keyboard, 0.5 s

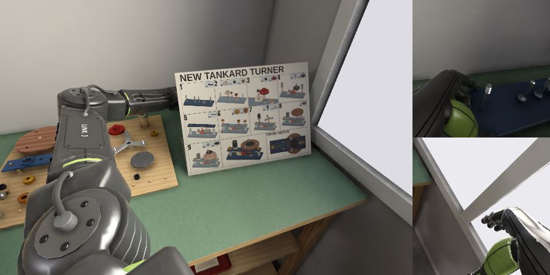R 429 212 -20, 0 100 -1, 66 1 75, 96, tips 15 -12 123, 21 106 124, 4 106 125, -13 107 122, -28 104 102. L -10 449 756, 63 74 23, 34 1 -94, 57, tips 15 2 125, 14 -96 125, 6 -45 62, -10 -43 56, -22 -42 51. Base. Head 52 38. Camera 470, 0 62 79, 100 0 0

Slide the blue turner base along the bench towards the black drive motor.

L> a27 s16 q1 x15 B 0 0 0.1
